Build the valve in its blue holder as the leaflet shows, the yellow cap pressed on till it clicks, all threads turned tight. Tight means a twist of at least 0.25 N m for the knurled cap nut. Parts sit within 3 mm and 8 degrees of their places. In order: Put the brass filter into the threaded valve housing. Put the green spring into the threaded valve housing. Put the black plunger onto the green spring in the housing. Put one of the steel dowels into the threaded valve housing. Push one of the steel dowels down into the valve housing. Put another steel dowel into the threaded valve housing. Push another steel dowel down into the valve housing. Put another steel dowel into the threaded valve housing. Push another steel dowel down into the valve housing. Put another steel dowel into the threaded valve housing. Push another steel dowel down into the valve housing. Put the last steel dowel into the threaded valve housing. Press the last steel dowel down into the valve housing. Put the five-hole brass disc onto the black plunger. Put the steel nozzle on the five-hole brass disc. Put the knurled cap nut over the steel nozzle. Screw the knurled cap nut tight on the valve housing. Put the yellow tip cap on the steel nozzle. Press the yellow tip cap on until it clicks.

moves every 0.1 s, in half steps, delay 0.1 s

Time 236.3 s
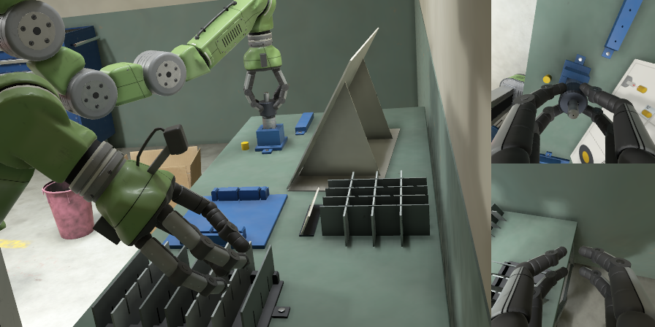C519 R488573394571571499498500400017t518484646i518517646m482517646r482483646e390568435 L503588627500600500600500497018t519517645i518482645m482481646r482520646e445553585

L497494499500520500500
Li501527487m501530485r501470485e491476493
Le491476493
hold
Li501527487m501530485r501470485
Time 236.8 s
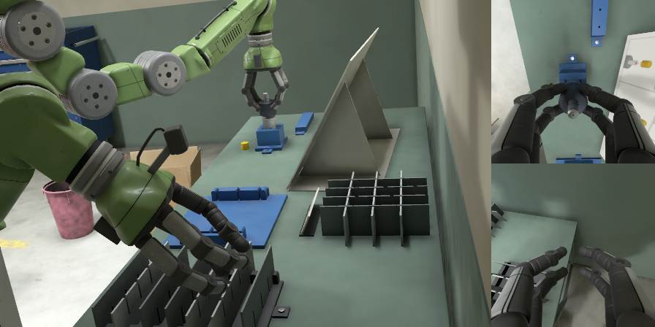C519 R488573394571571499498500400017t518484646i518517646m482517646r482483646e390568435 L503588627500600500596500471018t519517645i518482645m482481646r482520646e445552585

Li501527487m501530485r501470485
L497492497i501527487m501530485r501470485
Li501527488m501530485r501470485
Li501527487m501530485r501469484
Li501527487m501530485r501469484
Lt499483492i501527487m501530485r501469484
Lt499491497i501514495m501516494r501483494
Lt500499500i500501500m500501500r500499500
L497492499499498498500t500501500i500499500m500499500r500501500
L497494497500496500500t500501500i500499500m500499500r500501500
L497494497500474500500t500501499i500499499m500499499r500501499
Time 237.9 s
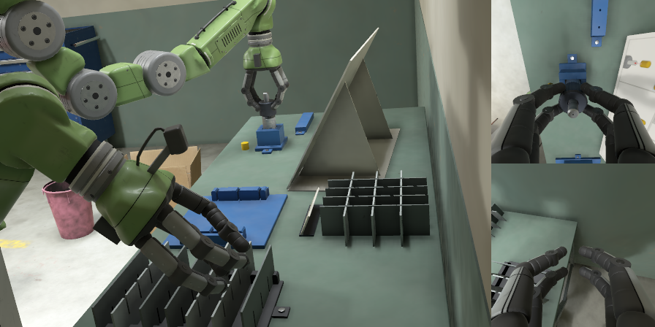C519 R488573394571571499498500400017t518484646i518517646m482517646r482483646e390568435 L503587627500600500596500471023t519519646i518480646m482479647r482521646e445552585

L497496497500434500500t500502499i500499499m500498499r500502499
L497498499500406500500t500503499i500497499m500497499r500503499
L497500499500396500500r500503500
L497500499500396500500i500497500m500499500r500501500
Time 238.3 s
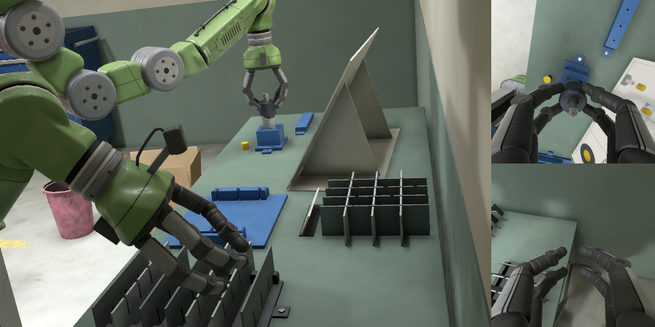C519 R487573394571571499498500400017t518484646i518517646m482517646r482483646e390568435 L503587627500600500599500515027t519521645i518478646m482476646r482523646e444549585

L497498499500396500500i500499500
L497496499500396500500t499501501i500499501m500500501r500500501
L497498497500398500500t499502501i500499501m500499501r500501501
L497498497500396500500t499502501i500499501
